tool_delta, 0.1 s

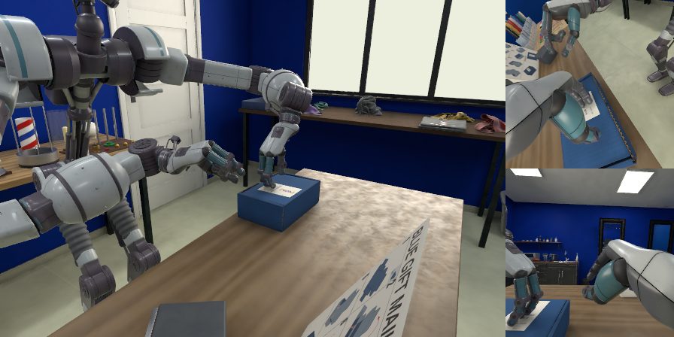R -45 290 787, 85 53 0, 42 -68 -60, 7, tips 22 39 153, 23 78 155, 9 55 92. L 73 357 958, 10 99 14, 54 -17 82, 61, tips 21 -17 153, 30 -97 155, 6 -99 154. Base. Camera 461, 0 33 94, 100 -1 0

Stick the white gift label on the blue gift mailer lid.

R500500500500500500501t500500500i500500501m500500500 L501482490500500500501t500500500i500498500m500500500 B500500500
